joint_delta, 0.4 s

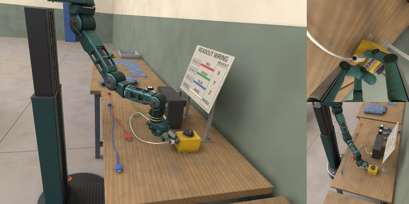R joints 45 36 53 1 -89 -46, 523 -347 46, 65 1 -76, 76 0 65, 40, tips 0 29 106, 24 14 152, -24 14 152. Torso joints 785. Base. Camera 173 -1224 620, 24 90 -37, 97 -22 9

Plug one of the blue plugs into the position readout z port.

R510468590502451506501i501500500m499500500 B500500500
